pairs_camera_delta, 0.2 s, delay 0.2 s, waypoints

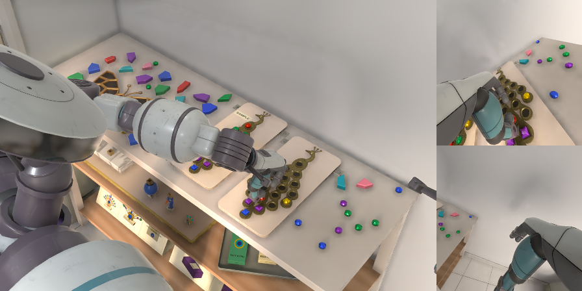R 459 186 983, 1 72 69, 77 -45 45, 119, tips 21 -14 152, 30 130 154, 6 130 155. L 129 121 1402, 1 72 69, -67 52 -53, 14, tips 23 -34 133, 26 -82 135, 9 -55 93. Base. Camera 1083, -1 -72 -69

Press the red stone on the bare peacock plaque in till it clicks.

R: position x=+0 y=+0 z=+1 rotation rx=+0.0 ry=+0.0 rz=+0.0 | L: position x=+0 y=+12 z=+12 rotation rx=+0.0 ry=-0.5 rz=-0.2 grip=+1 thumb thumb_x=+1 thumb_y=+0 thumb_z=+1 index index_x=+0 index_y=+1 index_z=-1 middle middle_x=+0 middle_y=+0 middle_z=+0 | base forward=+0 left=+0 turn_left=+0.0
